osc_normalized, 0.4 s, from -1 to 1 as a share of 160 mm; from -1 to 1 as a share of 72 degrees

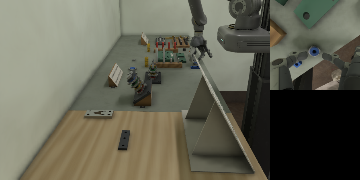R 220 -455 29, 0 0 -100, -67 -74 0, 43, tips 0 -34 158, 30 125 157, 0 32 160, -30 125 157. Base. Camera 411 1360 552, 13 -91 -38, -99 -13 -3

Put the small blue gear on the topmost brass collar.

[0.007, 0.002, -0.090, 0.000, 0.000, 0.000, 0.43, 0.000, 0.000, 0.000, 0.000, 0.000, 0.000, 0.000, 0.000, 0.000, 0.000, 0.000, 0.000, 0.000, 0.000, 0.000]
